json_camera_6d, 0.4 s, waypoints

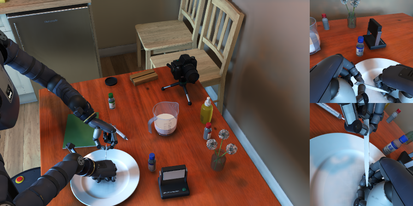R -192 301 1195, 1 73 68, 86 -36 38, 0, tips 17 34 106, 19 56 108, 7 43 69, -10 41 61, -21 40 55. L -190 189 1196, 7 100 5, -99 7 -10, 0, tips 18 -38 107, 19 -51 108, 7 -45 63, -10 -43 56, -22 -42 51. Base. Camera 1782, -1 -73 -68
{"right": {"position": [-0.192, 0.301, 1.195], "rotation": [-0.519, -0.577, 0.631, 0.855, -0.358, 0.376], "gripper": 0.000, "thumb": [0.017, 0.034, 0.106], "index": [0.019, 0.056, 0.108], "middle": [0.007, 0.043, 0.069], "ring": [-0.010, 0.041, 0.061], "little": [-0.021, 0.040, 0.055]}, "left": {"position": [-0.190, 0.189, 1.196], "rotation": [0.100, 0.042, -0.994, -0.993, 0.070, -0.097], "gripper": 0.000, "thumb": [0.018, -0.038, 0.107], "index": [0.019, -0.051, 0.108], "middle": [0.007, -0.045, 0.063], "ring": [-0.010, -0.043, 0.056], "little": [-0.022, -0.042, 0.051]}, "base": [0.000, 0.000, 0.000]}

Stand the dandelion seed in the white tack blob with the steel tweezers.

{"right": {"position": [-0.191, 0.302, 1.195], "rotation": [-0.518, -0.577, 0.631, 0.855, -0.357, 0.376], "gripper": 0.001, "thumb": [0.017, 0.037, 0.106], "index": [0.019, 0.053, 0.107], "middle": [0.007, 0.043, 0.068], "ring": [-0.010, 0.040, 0.062], "little": [-0.021, 0.040, 0.055]}, "left": {"position": [-0.189, 0.166, 1.197], "rotation": [0.100, 0.043, -0.994, -0.993, 0.071, -0.097], "gripper": 0.000, "thumb": [0.018, -0.049, 0.101], "index": [0.022, -0.038, 0.098], "middle": [0.007, -0.045, 0.063], "ring": [-0.010, -0.043, 0.056], "little": [-0.022, -0.042, 0.051]}, "base": [0.000, 0.000, 0.000]}
